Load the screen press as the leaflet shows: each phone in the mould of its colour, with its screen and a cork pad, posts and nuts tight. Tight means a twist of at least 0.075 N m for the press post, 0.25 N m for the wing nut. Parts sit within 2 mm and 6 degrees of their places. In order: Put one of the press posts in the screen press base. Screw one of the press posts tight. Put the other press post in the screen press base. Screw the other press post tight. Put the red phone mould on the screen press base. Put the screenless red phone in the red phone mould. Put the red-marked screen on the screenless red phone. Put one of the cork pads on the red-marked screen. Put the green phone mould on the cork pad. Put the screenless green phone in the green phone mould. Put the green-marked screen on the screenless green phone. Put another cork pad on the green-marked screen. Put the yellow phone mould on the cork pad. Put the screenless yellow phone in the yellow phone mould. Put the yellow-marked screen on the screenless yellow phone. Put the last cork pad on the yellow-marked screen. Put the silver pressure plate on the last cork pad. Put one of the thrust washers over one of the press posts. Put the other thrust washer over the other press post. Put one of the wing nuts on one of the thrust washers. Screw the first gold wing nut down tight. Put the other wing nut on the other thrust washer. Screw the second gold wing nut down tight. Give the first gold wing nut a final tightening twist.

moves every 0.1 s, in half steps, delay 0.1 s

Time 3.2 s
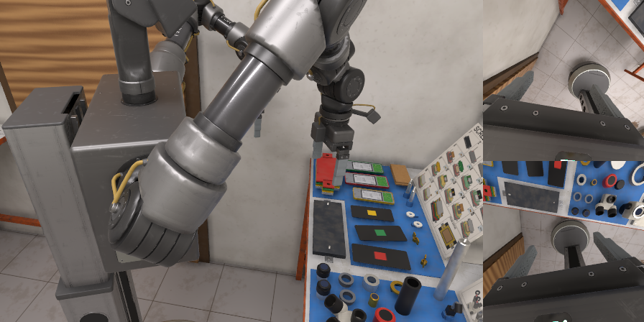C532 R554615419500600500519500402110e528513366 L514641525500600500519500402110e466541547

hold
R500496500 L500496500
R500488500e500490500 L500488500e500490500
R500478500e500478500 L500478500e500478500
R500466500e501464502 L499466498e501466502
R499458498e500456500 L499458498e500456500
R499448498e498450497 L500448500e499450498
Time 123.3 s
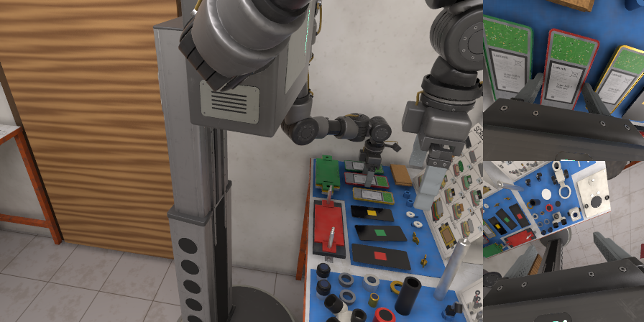C532 R570578352500600500466500406110e538479308 L625692519500600500480500402075e552626502

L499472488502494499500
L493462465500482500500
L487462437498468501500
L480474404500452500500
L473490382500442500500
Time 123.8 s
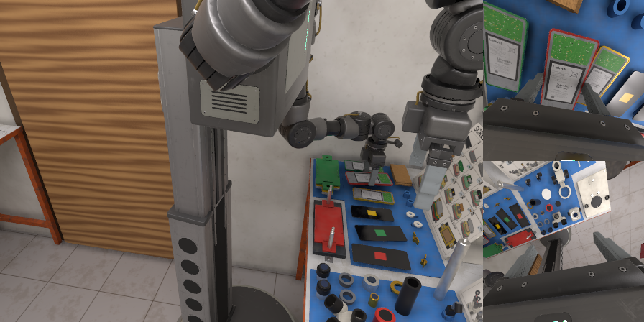C532 R570578352500600500466500406110e538479308 L623684507500600500501500400076e547627496

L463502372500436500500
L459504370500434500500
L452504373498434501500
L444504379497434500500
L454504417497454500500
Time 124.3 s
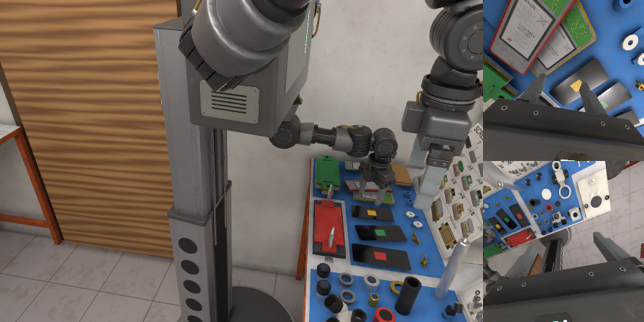C532 R570578352500600500466500406110e538479308 L612685476500600501555501416066e538627498

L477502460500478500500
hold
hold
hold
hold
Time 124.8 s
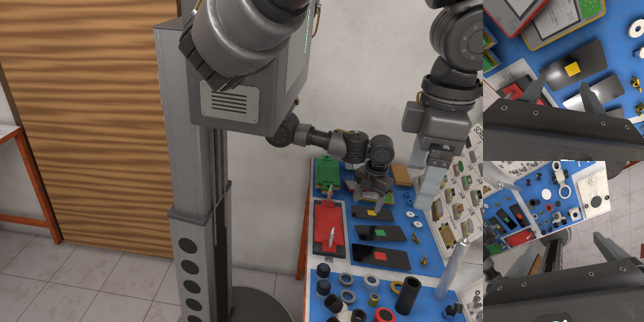C532 R571578353500600500466500406110e538479308 L609685471500600501563501422066e537627499

hold
L504494512500506500522
L510488530497514500500
L521482557496528501500
L528480579493542500500
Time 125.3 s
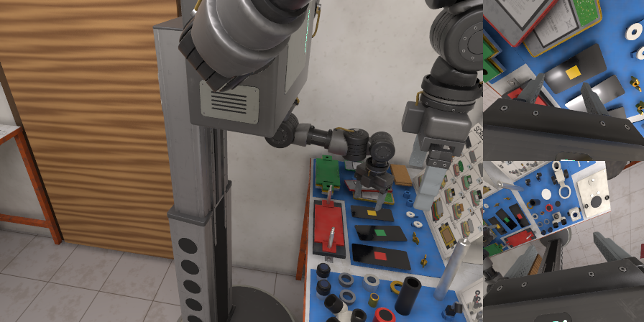C532 R570578352500600500466500406110e538479308 L611683476500600499555499416086e536627497

L535482599492552499500
L535490606492556499500
L535498606493556498500
L534506595495550496500
L527506572496536498500
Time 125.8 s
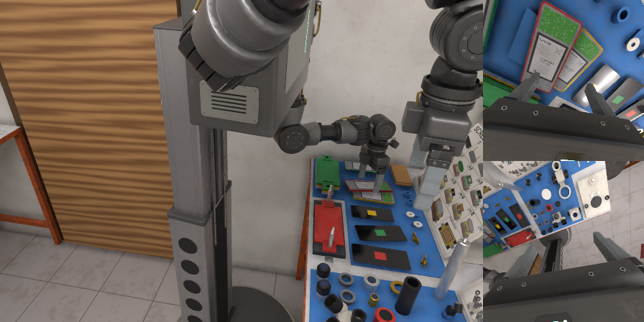C532 R570578352500600500466500406110e538479308 L620681501499600492512492401088e545627488

L518504547499524498500
L507502522499512498500
L502500509
hold
hold
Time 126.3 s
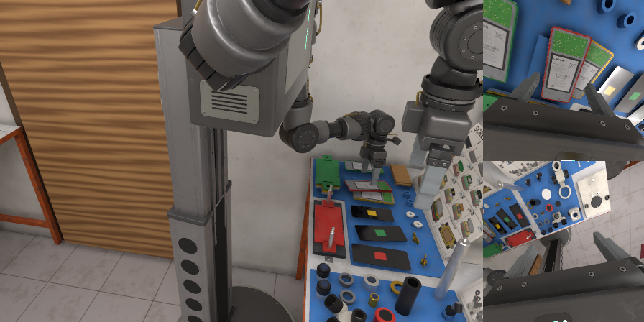C532 R570578352500600500466500406110e538479308 L622682507499600490501490400088e549626488

hold
L506508501498502501500
L508514501495504504500
L507520500
L502526499
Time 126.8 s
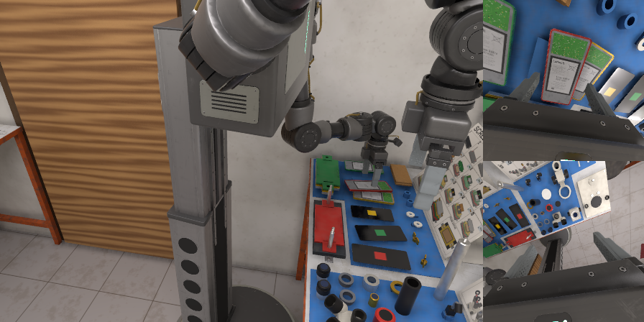C532 R570578352500600500466500406110e538479308 L623684507497599488500488401088e552626488

L500528500
L498526501
L498520501
L500512500
hold
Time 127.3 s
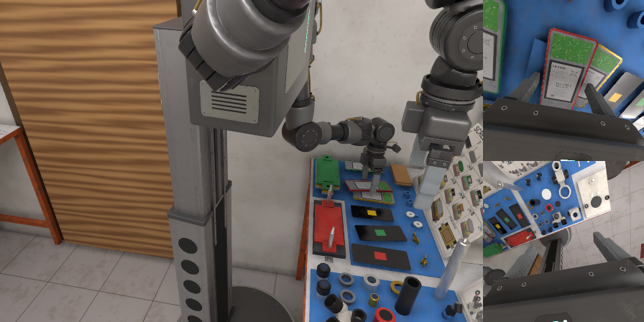C532 R570578352500600500466500406110e538479308 L623690507497599488500488401088e552626490

L500502500
L500500500500500500478
hold
L500500500
hold
hold
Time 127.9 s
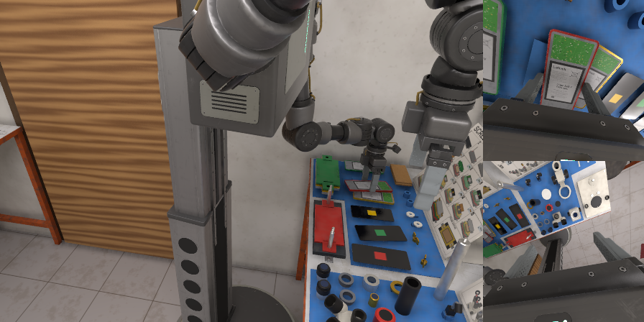C532 R570578352500600500466500406110e538479308 L623690507497599488499488401076e552626490

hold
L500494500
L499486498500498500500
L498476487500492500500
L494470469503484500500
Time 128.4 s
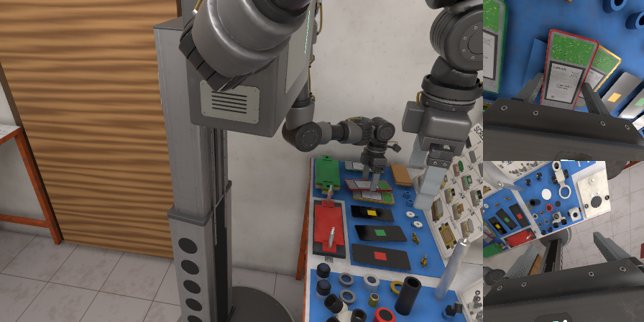C532 R571578353500600500466500406110e538479308 L623688506497599488502488401075e551626489

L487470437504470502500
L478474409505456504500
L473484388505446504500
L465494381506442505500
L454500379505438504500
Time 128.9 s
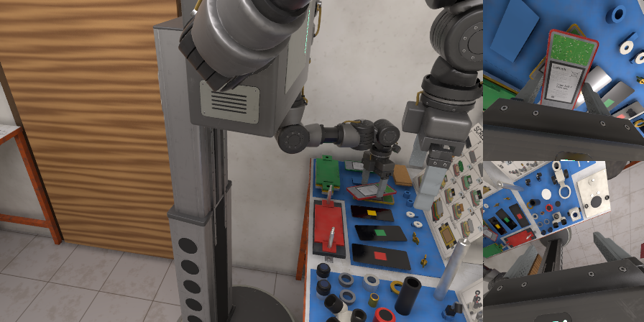C532 R570578352500600500466500406110e538479308 L617683484498600493539494408075e541627490

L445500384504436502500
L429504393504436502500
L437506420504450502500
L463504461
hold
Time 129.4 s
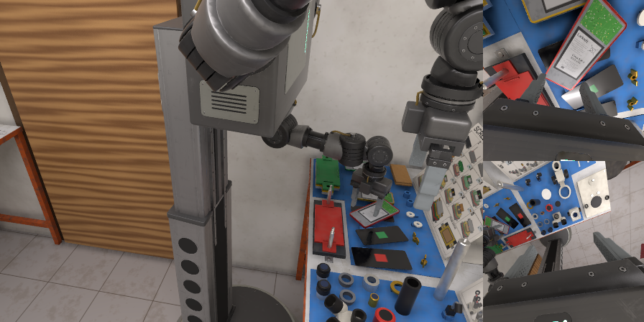C532 R570578352500600500466500406110e538479308 L603683462499600497575498434066e535627498

L501500502
L501500502500500500522
L508498504502506499500
L521496511502516499500
L543496523502532499500
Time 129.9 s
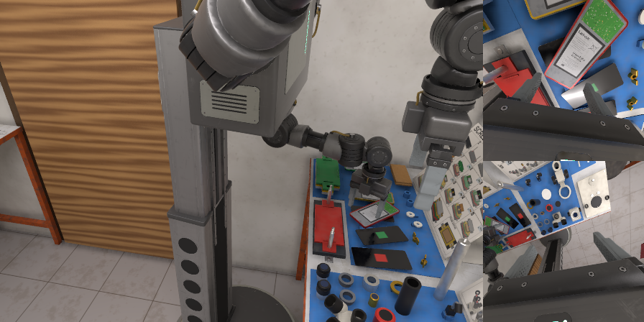C532 R570578352500600500466500406110e538479308 L605683463499600497572498430088e536627498

L560498533504546499500
L557500532504544499500
L543502523503532498500
L521502511502518499500
L506502505
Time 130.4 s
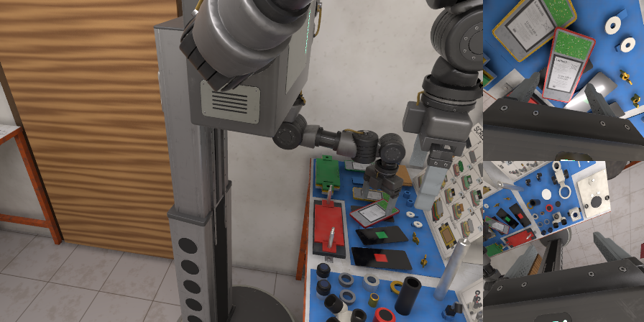C532 R571578352500600500466500406110e538479308 L616683469500600500548500412088e543627496

L501500502
hold
hold
L502506499506500498500
L502514499510502497500
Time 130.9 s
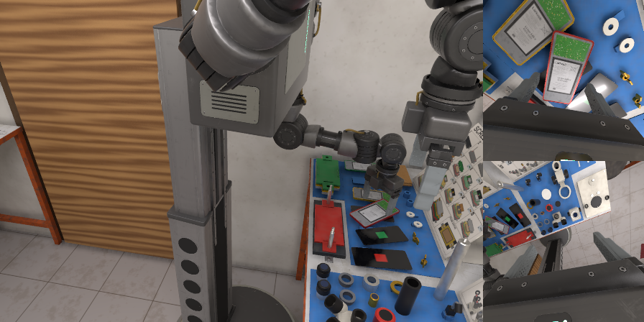C532 R570578352500600500466500406110e538479308 L617684469500600501547501412088e544627497

L501522502510502497500
L501526502
L500528500
L499526498
L499518498
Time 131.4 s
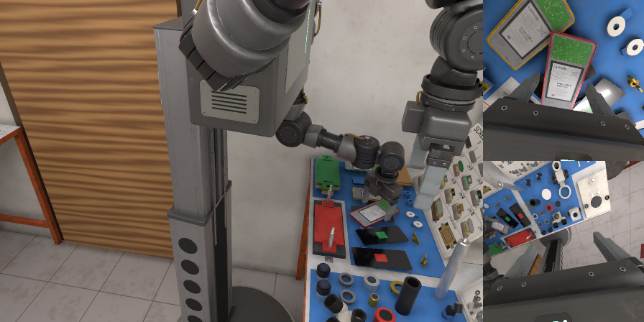C532 R570578352500600500466500406110e538479308 L617690469501600506547504412088e547627499

L500510500
L500506500
hold
hold
L500500500500500500478
hold
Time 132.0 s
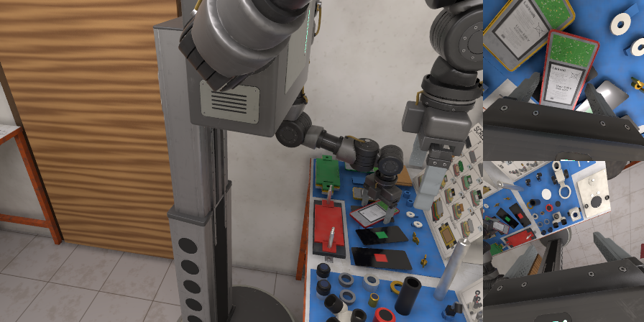C532 R570578352500600500466500406110e538479308 L617692469502600506547504412088e547627499

hold
hold
hold
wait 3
L498492501
L498482501
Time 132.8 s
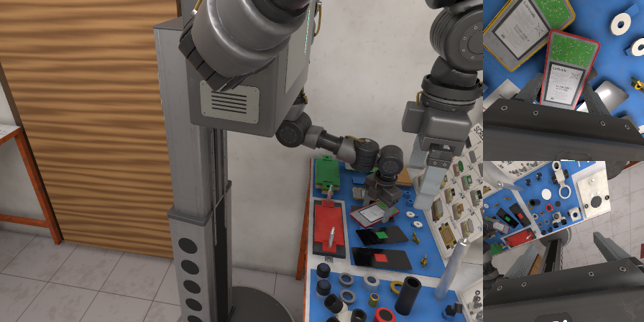C532 R570578352500600500466500406110e538479308 L617691469501600506547504412076e546627499

L500474500
L500474500
L500480500
hold
hold
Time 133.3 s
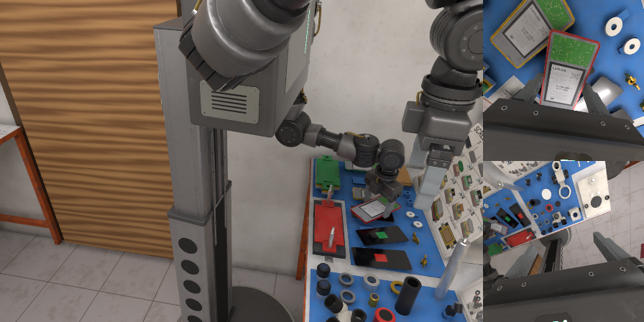C532 R570578352500600500466500406110e538479308 L617686469502600506547504412076e546627500

hold
L491498492499494498500
L478494481499484498500
L456490465497470500500
L438486454497458500500
L420490450496448498500
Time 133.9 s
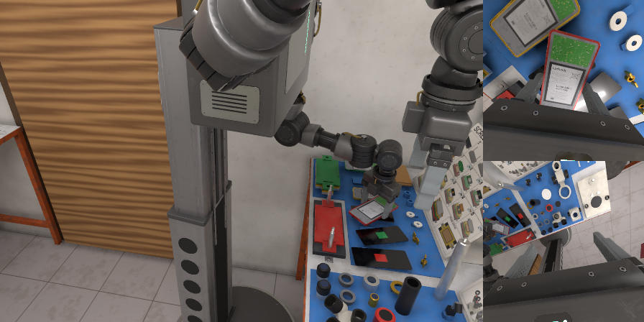C532 R571578352500600500466500406110e538479308 L611685464501600505559503419076e543627502

L408494454496442498500
L399502463496440501500
L399506473496442501500
L401510485496444501500
L409510496496450501500
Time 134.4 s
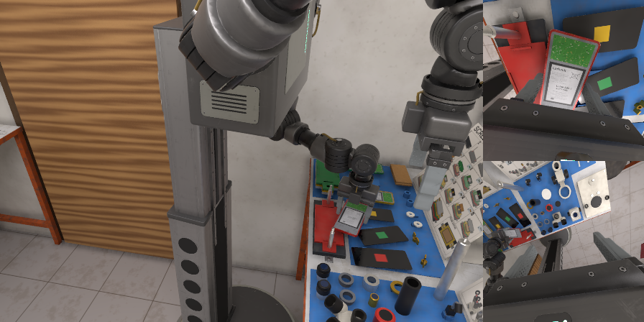C532 R570578352500600500466500406110e538479308 L587685455501600502590500457076e535626511

L431510502496462501500
L458506504498476501500
L481502504500488500500
L494500502
hold
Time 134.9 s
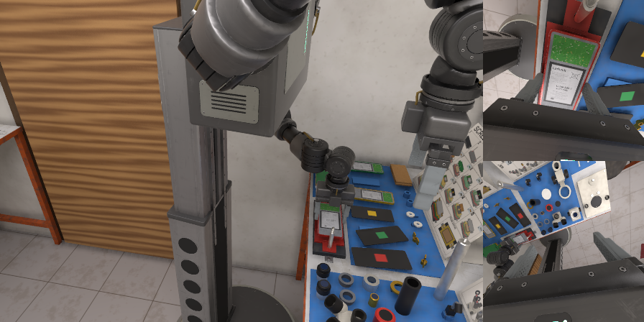C532 R570578352500600500466500406110e538479308 L575687456500600500598500481076e531625516

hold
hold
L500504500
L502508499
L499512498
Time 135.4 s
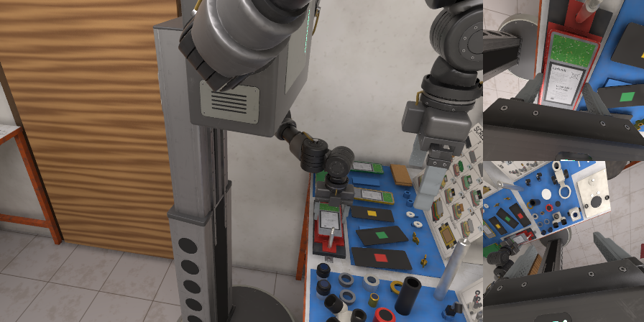C532 R570578352500600500466500406110e538479308 L575687456500600500598500481076e530625515

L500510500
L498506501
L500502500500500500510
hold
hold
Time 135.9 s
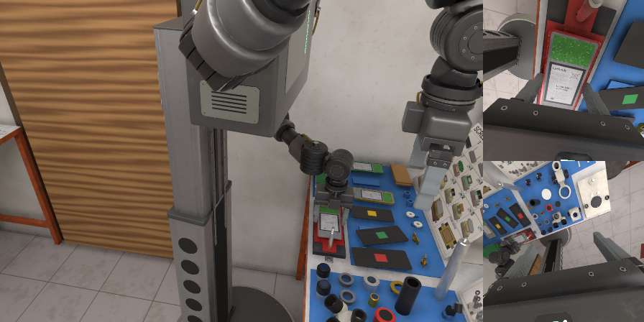C532 R570578352500600500466500406110e538479308 L575689455500600500598500481085e529625514

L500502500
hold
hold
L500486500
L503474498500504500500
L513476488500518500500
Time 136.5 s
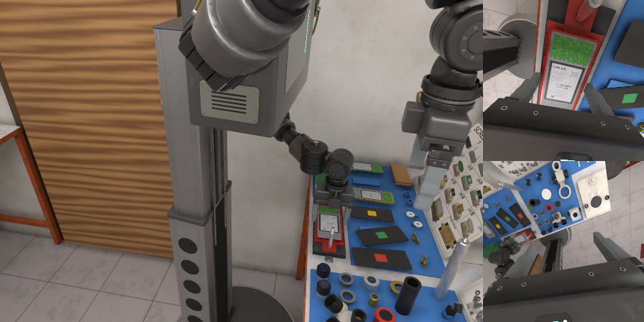C532 R570578352500600500466500406110e538479308 L575687455500600500598500480086e531625516

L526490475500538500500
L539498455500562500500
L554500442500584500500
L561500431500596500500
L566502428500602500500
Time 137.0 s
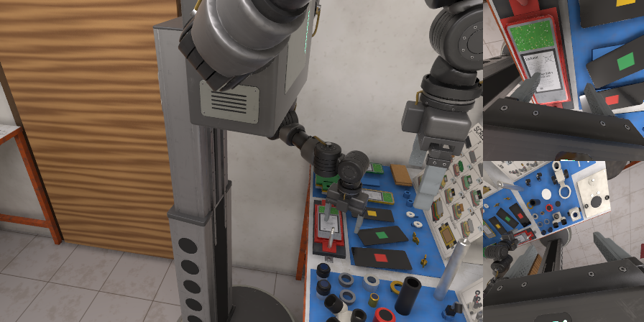C532 R570578352500600500466500406110e538479308 L585686444500600500572500430086e538627504

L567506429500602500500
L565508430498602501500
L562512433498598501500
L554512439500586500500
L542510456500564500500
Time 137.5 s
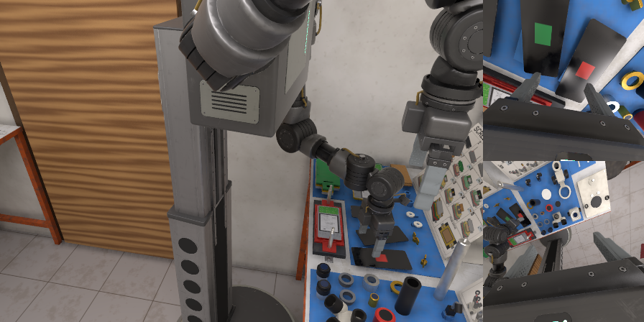C532 R570578352500600500466500406110e538479308 L601688427500600500495500400086e550626485

L527506472500542500500
L512504489499520498500
hold
L500500500
hold
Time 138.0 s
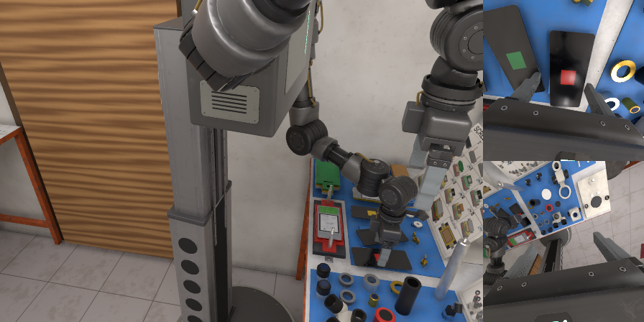C532 R570578352500600500466500406110e538479308 L604689423500600500475500403086e554625482

hold
L500500497500496500500
L502498496500492500500
L504498492500484500500
L506500491500480500500
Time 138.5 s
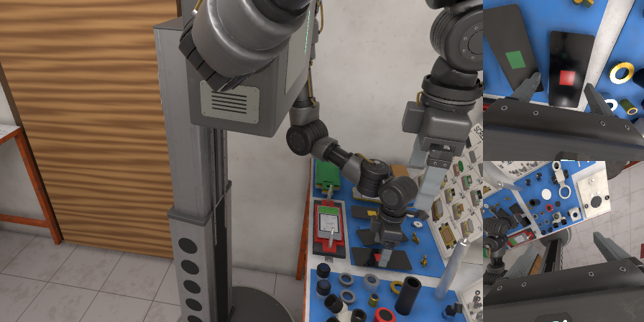C532 R570578352500600500466500406110e538479308 L605689422500600500481500402086e555625481

L503502490500482500500
L502500493500486500500
hold
hold
hold
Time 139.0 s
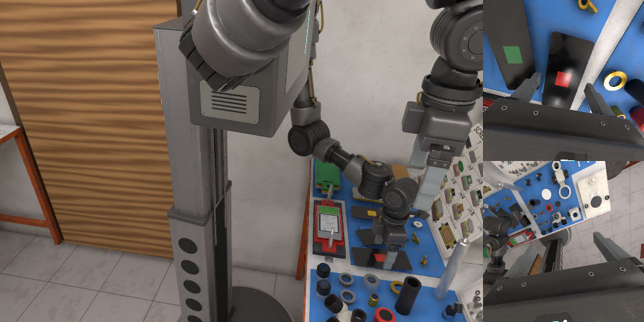C532 R570578352500600500466500406110e538479308 L605689420500600500491500400086e555624479

L500500503500500500492
hold
L500500500
hold
L500504500
L500512500
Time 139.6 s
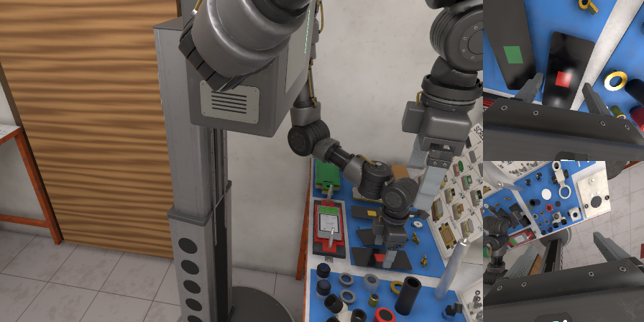C532 R570578352500600500466500406110e538479308 L605690421500600500491500400078e555624479

L500514500
L500512500
L500508500
L500508500
L500506500
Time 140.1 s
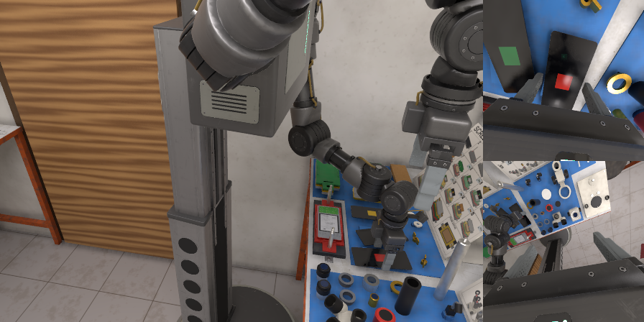C532 R570578352500600500466500406110e538479308 L605693421500600500491500400078e556624479

L500504500
hold
hold
L500500500500500500485
hold
hold
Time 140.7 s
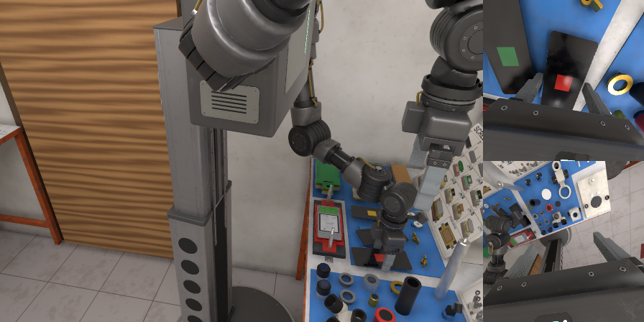C532 R570578352500600500466500406110e538479308 L605693421500600501491501400073e556624479

hold
hold
hold
L498488497498500501500
L498478497
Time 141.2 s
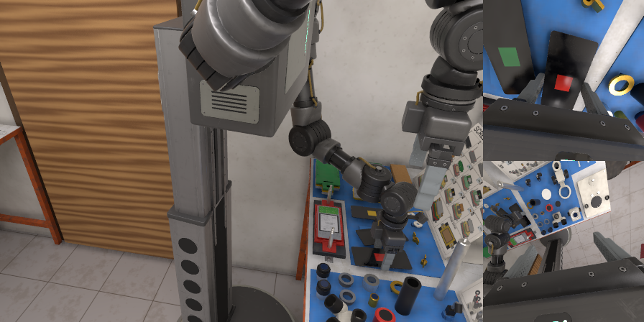C532 R570578352500600500466500406110e538479308 L605693421500600500491500400071e556624479

L499480498
hold
hold
hold
L499494508500494500500
L494486519500484500500
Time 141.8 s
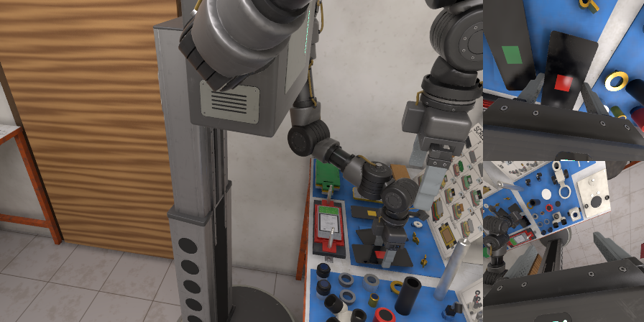C532 R570578352500600500466500406110e538479308 L605690421500600500492500400071e555624479

L486478538500466500500
L480474553500452500500
L474474565500440500500
L469480569502436499500
L462490569503434500500
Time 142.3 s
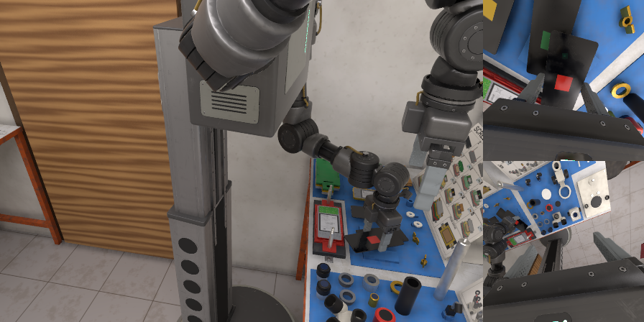C532 R570578352500600500466500406110e538480308 L600684434500600500534500406071e547627491

L458498564501434502500
L453502561500432500500
L448504557500432500500
L441506552500434500500
L437508546500434500500
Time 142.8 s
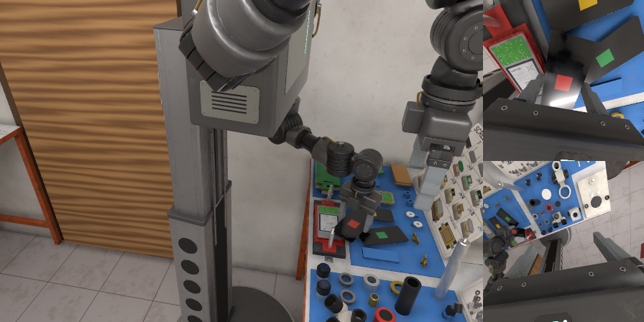C532 R570578352500600500466500406110e538480308 L588684449500600499580500440071e536627506

L437510536502438499500
L441510525501444502500
L454508515501458502500
L469506509500472500500
hold
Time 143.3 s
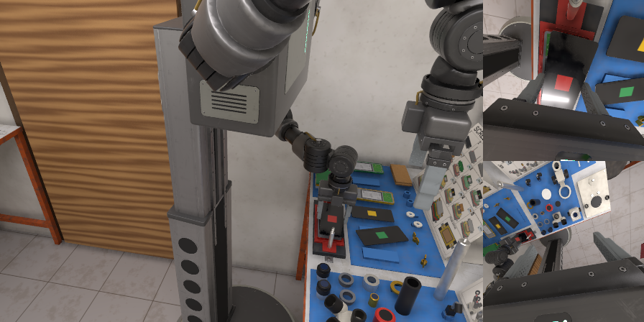C532 R570578352500600500466500406110e538479308 L575686455500600500598500479071e532625516

L494502502
hold
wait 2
L502502499
L502506499
L500508500
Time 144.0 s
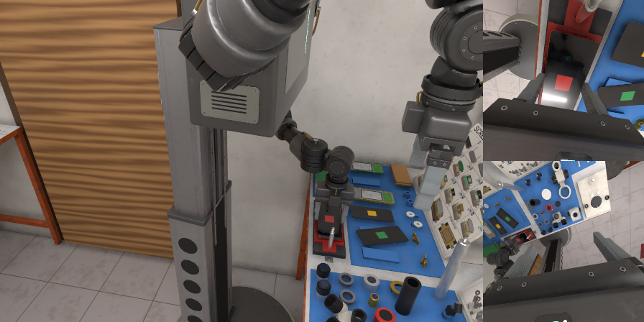C532 R570578352500600500466500406110e538479308 L575687455500600500598500480071e531625515

L500508500
L500506500
hold
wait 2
L500500500500500500511
hold
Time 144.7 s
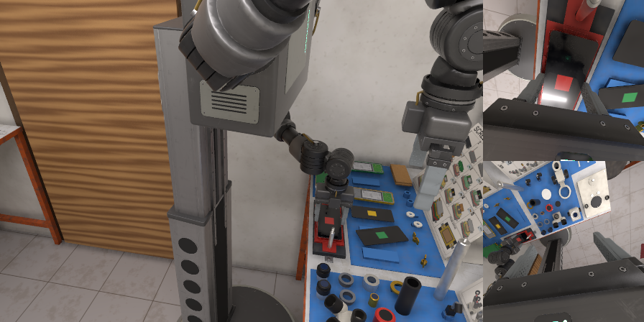C532 R570578352500600500466500406110e538479308 L575688455500600500598500480071e530625515

hold
hold
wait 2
L503488500
L510476500500500500489e513500510
L532472503
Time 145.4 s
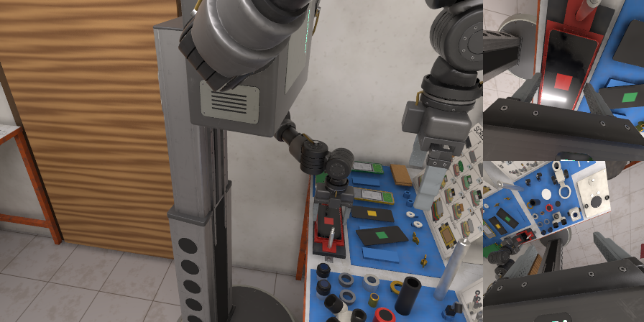C532 R570578352500600500466500406110e538479308 L575687455500600500598500480082e531625516

L556480508
L580488522
L596496540
L601500554
L601502564
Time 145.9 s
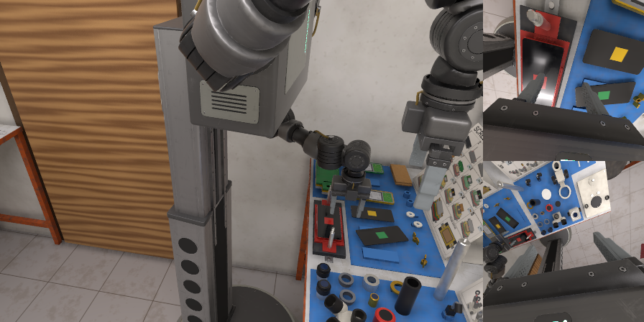C532 R570578352500600500466500406110e538479308 L593683461500600500598500480071e534626507

L594502572
L594502577
L590502580
L590504582
L587504585
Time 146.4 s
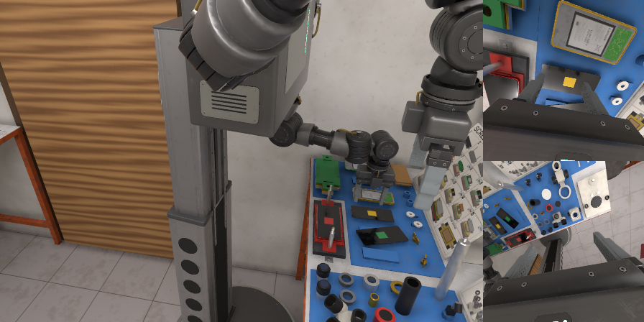C532 R570578352500600500466500406110e538479308 L616684479500600499598500480071e544627498

L584504584
L584504587
L584504587
L583504590
L580504590
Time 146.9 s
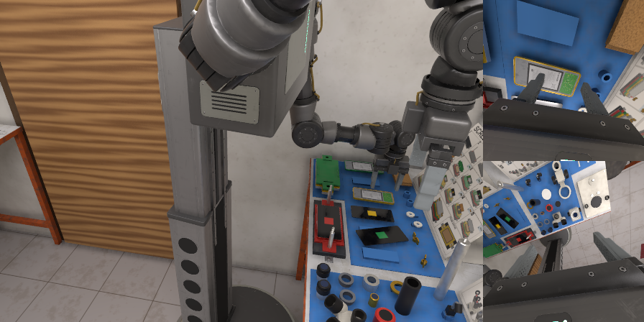C532 R570578352500600500466500406110e538479308 L637685500500600500598500480071e563624497

L580502590
L578502589
L574502584
L566502578
L548500557
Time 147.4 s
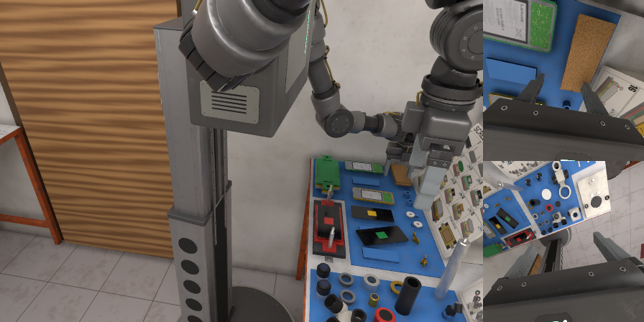C532 R570578352500600500466500406110e538479308 L657686522500600500598500480071e585615504

L531498537
L513498518
hold
hold
hold
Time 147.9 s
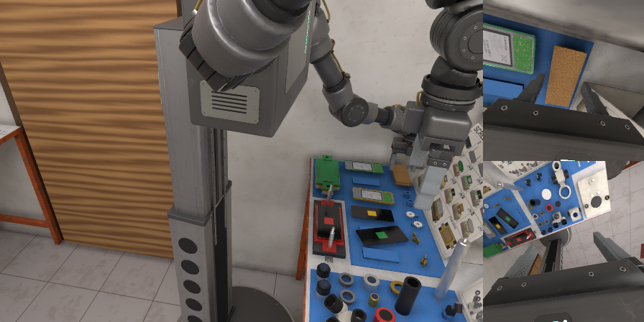C532 R570578352500600500466500406110e538480308 L662686529500600500598500480071e591612506

hold
L498508494
L497514490
L497516490
L499512496
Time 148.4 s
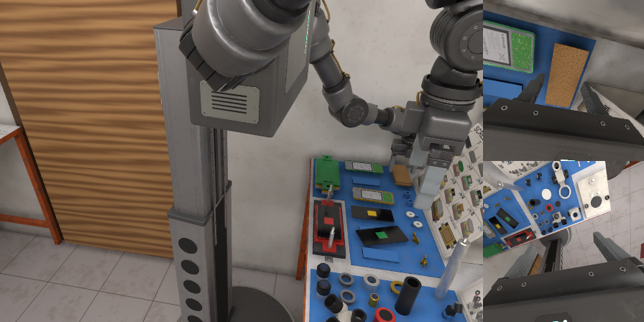C532 R570578352500600500466500406110e538480308 L662688527500600500598500480071e591612506

L500510500
L500508500
L500506500
hold
hold
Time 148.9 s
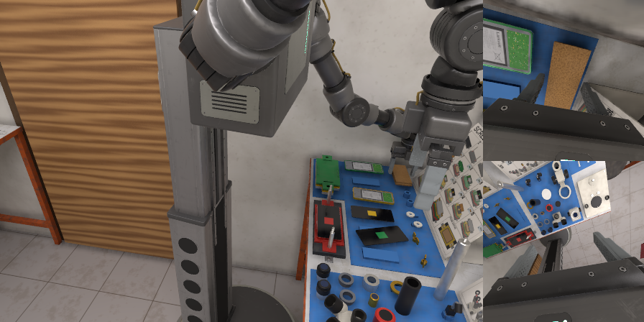C532 R570578352500600500466500406110e538480308 L662690527500600500598500480071e591612505

hold
L500500500500498500477
hold
L501500502500500500500
hold
hold
